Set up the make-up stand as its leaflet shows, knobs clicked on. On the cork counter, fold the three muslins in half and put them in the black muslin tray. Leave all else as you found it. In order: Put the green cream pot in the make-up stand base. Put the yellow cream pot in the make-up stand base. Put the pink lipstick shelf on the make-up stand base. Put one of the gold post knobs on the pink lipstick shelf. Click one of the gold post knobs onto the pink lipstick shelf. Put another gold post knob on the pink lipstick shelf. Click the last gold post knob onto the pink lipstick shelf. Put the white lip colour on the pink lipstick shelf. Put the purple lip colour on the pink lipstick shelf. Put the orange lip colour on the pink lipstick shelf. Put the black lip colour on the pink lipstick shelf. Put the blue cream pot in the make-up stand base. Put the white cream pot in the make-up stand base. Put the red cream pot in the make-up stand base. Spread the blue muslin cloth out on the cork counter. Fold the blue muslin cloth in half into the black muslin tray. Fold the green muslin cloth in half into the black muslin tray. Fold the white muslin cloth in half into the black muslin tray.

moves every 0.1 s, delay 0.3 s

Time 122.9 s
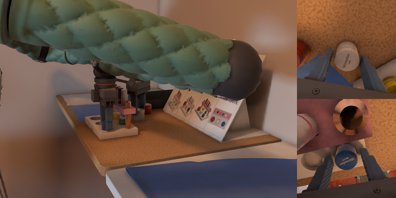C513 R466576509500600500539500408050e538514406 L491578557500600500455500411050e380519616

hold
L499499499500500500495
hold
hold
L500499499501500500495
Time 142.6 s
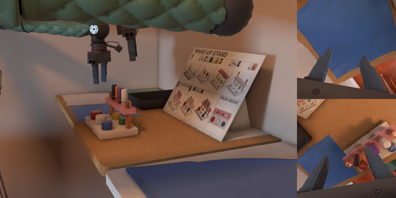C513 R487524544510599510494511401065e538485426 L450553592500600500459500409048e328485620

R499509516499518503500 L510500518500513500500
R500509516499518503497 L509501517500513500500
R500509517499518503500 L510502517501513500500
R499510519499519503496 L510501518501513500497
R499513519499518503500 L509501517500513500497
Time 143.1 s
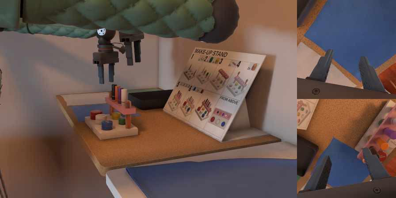C513 R487529553506600504460507409058e533489435 L456555602500600500438500422047e331486620

R498516518499518503500e485519522 L509501518500513499500
R497519516500518502500 L510502518500513499500
R496523514500518501495 L510502517501513500500
R495530514500518501500 L509505515501513500500
R494538515500517500500 L507510513500512500500
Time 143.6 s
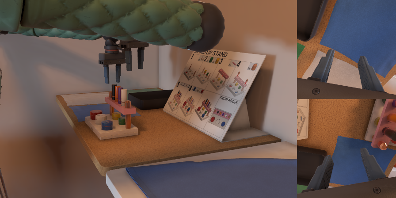C513 R487537564501600500431501427051e528495445 L461557612500600500421500439044e335489621

R494541513501515500500 L505515509500508500500
R494541511501512500500 L503518505
R497538505501507499500 L501520502
R498535501 L500521500e507508500
R499527499 L499517498e507507500
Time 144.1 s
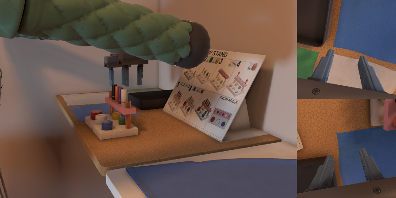C513 R485555572499600500412499453046e521506451 L466562620500600500409500458044e340493621

R499518499500500500500 L500511498e506507500
R499509499 L500506499
L500501499
hold
hold
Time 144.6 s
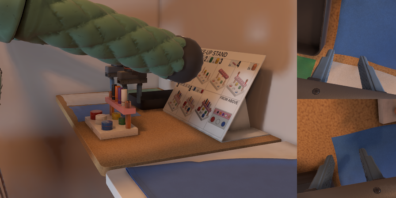C513 R484572574500600500409500458046e518514452 L466573621500600500409500458044e341495621

hold
hold
R500508499 L500506498
R500516499 L500514496
R499519499 L500518496
R499515499 L499515498
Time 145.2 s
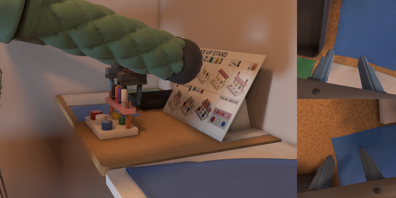C513 R484573574500600500409500458046e518515452 L466574621500600500409500458044e341496621

R499511499e492512504 L499511498
R500507499 L499507499
R499504498 L499503499
L499501499
R500501499500500500497
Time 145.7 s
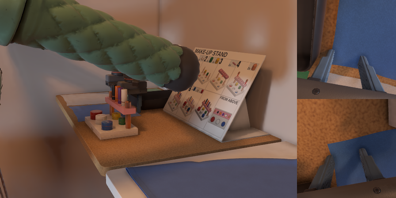C513 R484582574500600500409500459046e516519452 L466582620500600500409500458044e342498621

R500501499500500500496
hold
hold
hold
hold
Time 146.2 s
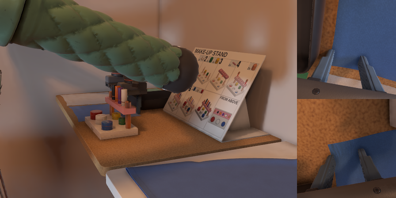C513 R484583574500600500409500459042e516520452 L466583620500600500409500458044e343499621

R500501498500500500496 L500500499500500500493
hold
hold
L499500499
R499501498500500500493 L499500499500500500494
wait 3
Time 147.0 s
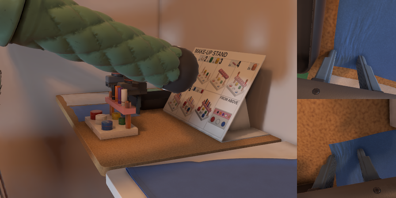C513 R484583574500600500409500459039e516520452 L466583620500600500409500458038e343499621

R500501499500500500494 L499500499500500500494
hold
hold
hold
R500501498500500500493 L499500499500500500493
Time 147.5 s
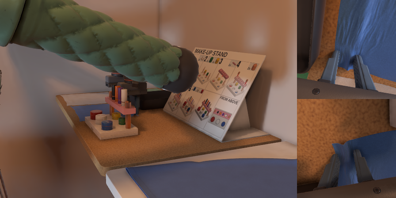C513 R484583574500600500409500459026e516520452 L466583620500600500409500458026e343499621

hold
hold
hold
R499501498500500500494 L499500499500500500494
hold
hold
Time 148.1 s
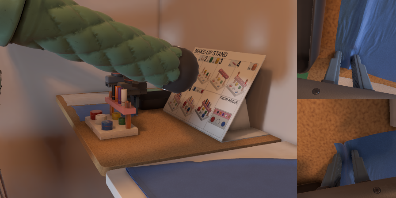C513 R484583574500600500409500459020e516520452 L466583620500600500409500458020e343499621

hold
R500501498500500500494 L499500499501500500494
hold
hold
hold
R499501498500500500495 L500500499500500500495
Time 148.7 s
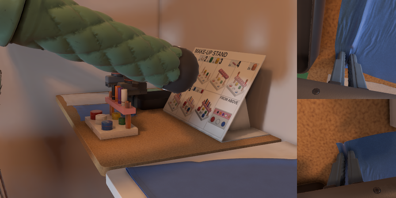C513 R484583574500600501409500459007e516520451 L466583620500600500409501458007e342499621

hold
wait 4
R498491498 L498490499
R497481497 L497480498
R495475496 L495475497
R492476495 L492475495
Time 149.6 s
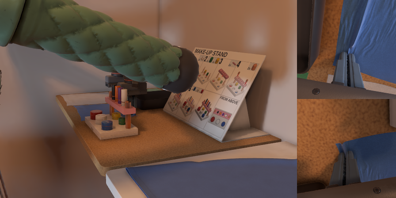C513 R484583574500600501409500459002e516520451 L466583620500600500409500458002e343499621

R490479494 L490478494
R488480493 L488480494
R486483492 L486483493
R484485492 L484485492
R483486491501500496500 L482486492502500496500
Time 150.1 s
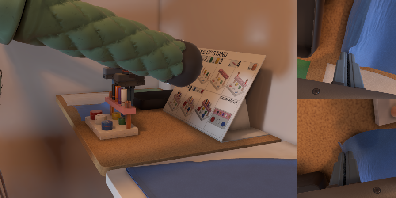C513 R481573573500600501409500459002e518516451 L463572618501600500409501458002e338494621

R481488490504500491500 L481488491504500491500
R480490489506500488500 L479490490505500488500
R481493490505500488500 L480492490506500488500
R489496494503500492500 L488496494504500492500
R496498497
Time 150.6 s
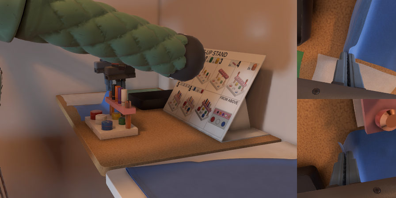C513 R473566569506600503409507459002e520512451 L455565615507600503409507458002e327485619

L501500499
hold
L499498499
hold
R499498498
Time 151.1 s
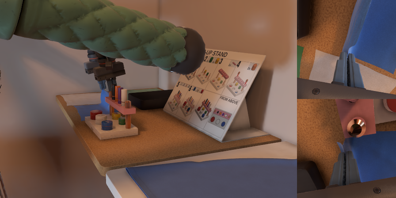C513 R468564567518598509411520459002e520509452 L450564612518598508411520459002e318477617

hold
hold
R493499497501500496500 L494499497502500496500
R482499494504500490500e493499511 L485499494505500491500
R474500491505500486500 L478499492506500487500
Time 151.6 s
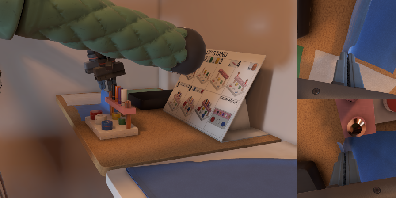C513 R468564567518598509411520459002e520509452 L450564612518598508411520459002e318477617

R474501490505500486500 L477501491506500486500
R477504490506500487500 L480504492506500486500
R479508491506500486500 L483508493507500486500
R482510492506500486500 L485510494507500486500e486490492
R483511493505500486500 L485512495506500486500e487495493
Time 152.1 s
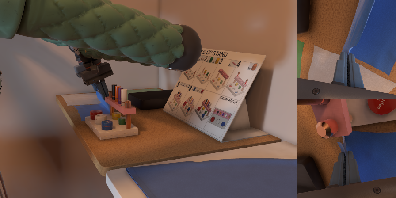C513 R459565564534593515416537461002e518507456 L442565610534593516416537461002e307465612

R483513493506500486500 L487512495506500486500e491500495
R486514494506500486500 L489514496507500487500e492508497
R490515495506500486500 L492514498507500487500
R493516496505500487500 L495515499507500486500
R496511497504501490500 L497511499505500490500
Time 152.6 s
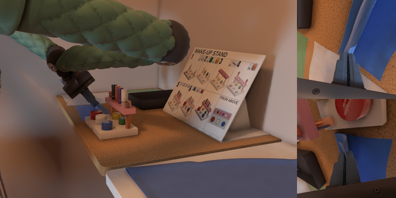C513 R449571560556579525428561467002e511505465 L434571607556579526429562467002e298459607

L499504499503500495500
hold
hold
hold
hold
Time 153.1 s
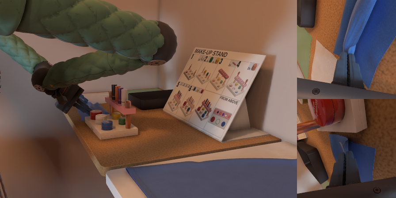C513 R446578559570564530442576472002e505505471 L432578607570564532442577473002e296464606

R498499499 L494499498
L489499496
R498498498 L488498495
R498498498 L490498495500500500500
L493498496
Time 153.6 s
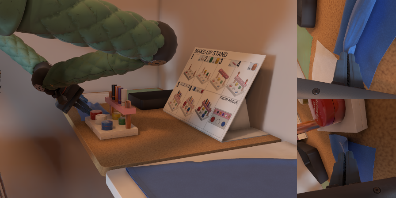C513 R446578559570565530441576472002e505506472 L431578606570564532442577473002e295464605

hold
hold
hold
hold
R499498498500500500518 L500498499500500500518
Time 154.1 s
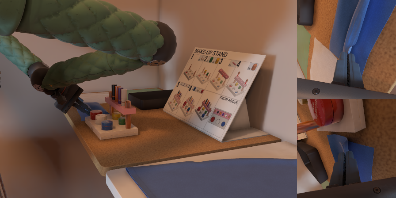C513 R445578559570565530441576472002e504506472 L427577605570564532442577473002e293462604

hold
hold
R500499499
hold
hold
hold
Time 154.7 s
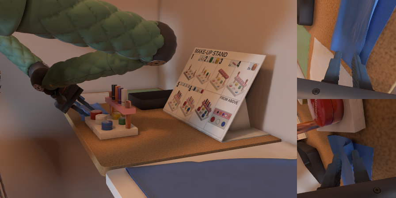C513 R445578559570565530441576472020e504506472 L427578605570564532442577473020e293462604

R494497496 L494497496
R488495494 L488495494
R484491493 L484492493
R483488492 L483489492
R484484492e492488511 L484484492
R486482492e492476514 L485481493
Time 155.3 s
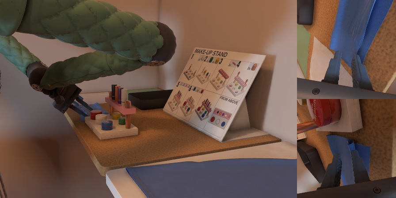C513 R443577558570565530441576472020e504506472 L425577604570564532442577473020e291460603

R491486495e493482511 L491486495
hold
R501499499500500500500
L500498499
hold
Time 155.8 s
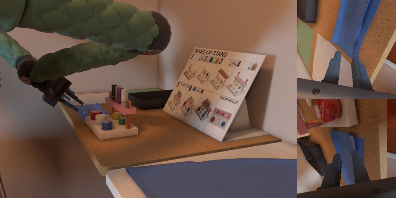C513 R435570555570565530442576472020e501499477 L417570601570564532442577473020e284453596

hold
hold
R499498499
R499498499
hold
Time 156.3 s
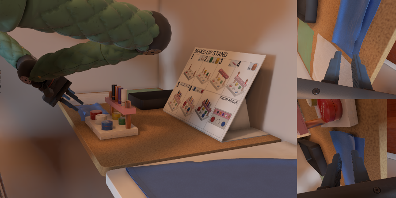C513 R435570555570565530442576472020e501499477 L417570601570564532442577473020e284452596

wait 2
L500498500
L500499503501499501500e502507502
L502500508501497501500
L503500511501496502500
L503501514501496503500e506508506
L504501516501495503500e505511506
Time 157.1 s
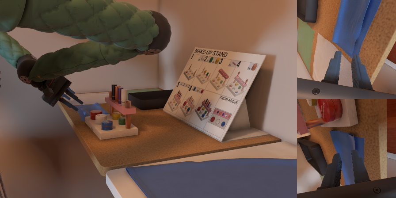C513 R435570555570565530442576472020e501499477 L417570601569565533441576473020e284453596

L504501518501494504500e507512507
L504502520501494506500e510510509
L505503520500494506500e511513509
L505503520499493507500e513513510
L504503520499493508500e513513510
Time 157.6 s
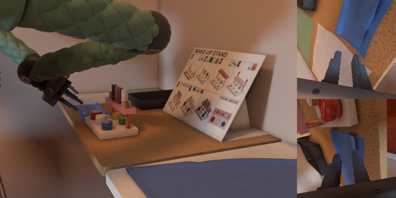C513 R435570555570565530442576472020e501499477 L419571610562568539440574469020e286457599

L505503518498494509500e515512511
L506503516496495510500e515514511
L506502513495495511500e515515511
L507501509494496511500e516515511
L507500504492498510500
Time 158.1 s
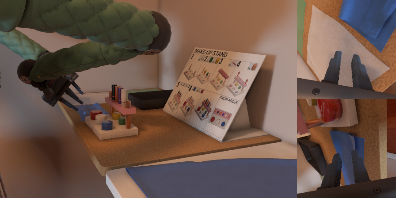C513 R435570555570565530442576472020e501499477 L422574621547576544434564460020e291462603

L509498501490499510500
L509497497489500510500
L511496494488501510500
L512493491487503508500
L513490488487504507500
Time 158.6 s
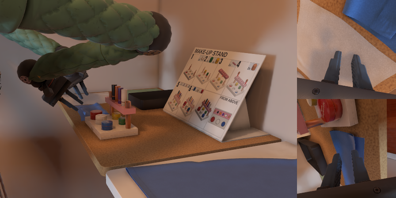C513 R435570555570565530442576472020e501499477 L426575626529589535426544449020e298468607

L513488486486505506500
L514487483486505505500
L513485484487506504500
L513484484487506503500
L512484485488506501500
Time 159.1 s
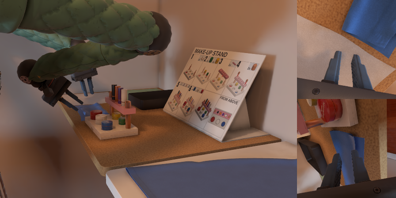C513 R435570555570565530442576472020e501499477 L433572621516598511418520446020e306472612

L511484485489506501500
L509485487491505500500
L508487489493504500500
L505490492495503500500
L504492494496502500500
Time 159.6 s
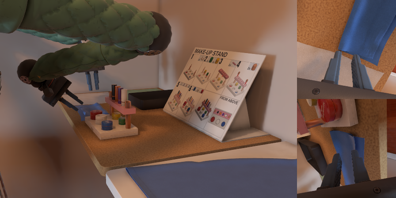C513 R435570555570565530442576472020e501499477 L440565614512598487412504453020e312475614

L502495496497501500500
hold
hold
hold
hold
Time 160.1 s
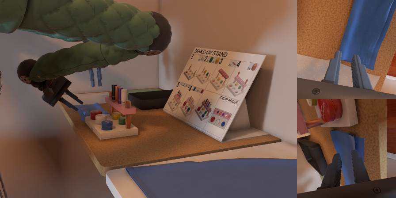C513 R435570555570565530442576472020e501499477 L443561610511597476410500457020e314476615

L500498499
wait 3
R503498500498500502500
R508497502496501506503
R513495504493501509500
R515494505491502511500
R516494506491502512500
R517494507491502512504
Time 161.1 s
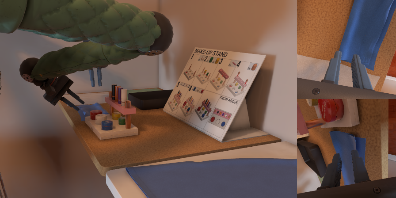C513 R437570555568568528438573470023e503499475 L443561610511597476410500457020e315476615

R516493506490501512500
R516493506490501512500
R516493505490502512500
R517493505491502512505
R516493506491502512500
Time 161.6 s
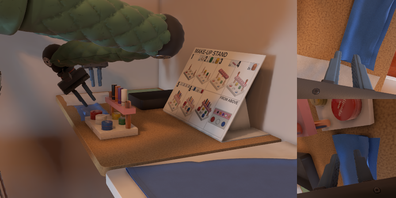C513 R446567559552585512424552461027e509501468 L443561610511597476410500457020e315476615

R516493506491502511500
R516492506490502512500e498495503
R515492505491501512503e499485505
R514492505492501511500
R513493504492502509500
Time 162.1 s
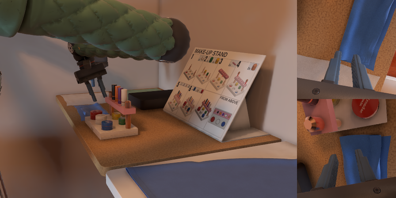C513 R455564563532595494414526457032e512503464 L443561610511597476410500457020e314476615

R509494503494502507500e494500507
R507495502496501505500e495495507
R504496500498500503500e496495506
hold
hold
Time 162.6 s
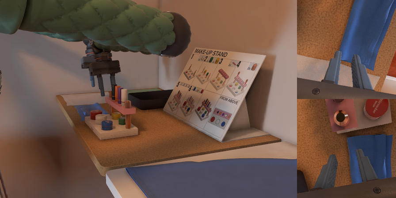C513 R462561566513597479410503457035e512499465 L443561610511597476410500457020e315475615

hold
L501498499
R501499498 L502499498 B500500501
R503499497500501500500 L504499497500501500500 B500500503
R504498495 L506498496 B500500505
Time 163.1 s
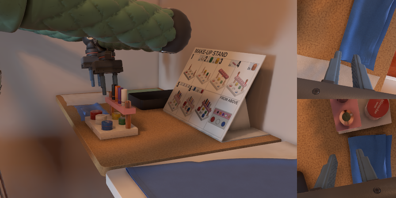C513 R463561567511597477410500457035e513497465 L443561610511597476410500457020e315475615

R506498494500501500500 L508498495501502500500 B500499507
R507498494500502500500 L510498495 B500499509
R509498493500502500500 L512498494500502500500 B500499510
R510498492500502500500 L513498493500503499500 B500500511
R512499491500503500500 L516498492500503500500 B500499513
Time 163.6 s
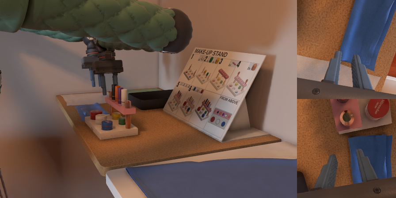C513 R463561566511597477410500457035e514497465 L443561610511597477409500458020e315477616

R512499490500503500500 L517498493500503500500 B500499514
R514499489500503500500 L520498491500503500500e524510508 B500499516
R516498488500504500500 L521498491500503500500e526508509 B500499517
R517498487500504500500 L522498490500504500500e529507509 B500499518
R518499486500504500500 L524498489500504500500e529508509 B500499519
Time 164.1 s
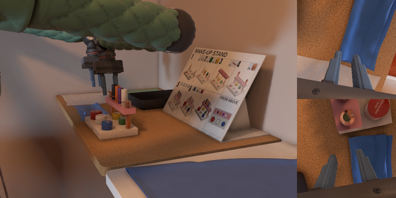C513 R463561566510597477409499458035e516497467 L444561610511597476409500458020e314480615

R518498487500504499500 L524499489500504500500 B500499520
R519499486500504500500 L526498489500504500500 B500498521
R520498485500504500500 L527498488500504499500 B500498522
R521498484500505500500 L529498487501505499500 B500499523
R521498484500505500500 L529498487501505500500 B500499524
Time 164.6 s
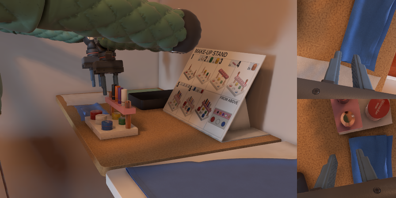C513 R464561566511597477409500458035e520497469 L444561610510597476409499458020e314483615

R522499485500505500500 L529498487500505500500 B500498524
R522499484500505500500 L530499487500505500500 B500498524
R523498483500505500500 L531498487500505500500 B500499525
R523498484500505500500 L530498486500505500500e536508508 B500499525
R522498484500505500500 L529498487500504500500e536505508 B500498524
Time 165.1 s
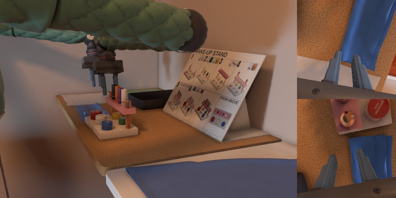C513 R464561566510597477409499458035e524497471 L444561610511597476409500458020e313488614

R522498483500505500500 L530498487500504500500 B500498524
R523498483500505500500 L532498486500505500500 B500498525
R523498484500505500500 L530498487500505499500 B500499525
R522499484500505500500 L529498488501505499500 B500499524
R521499485500504499500 L528498487501505500500 B500498524
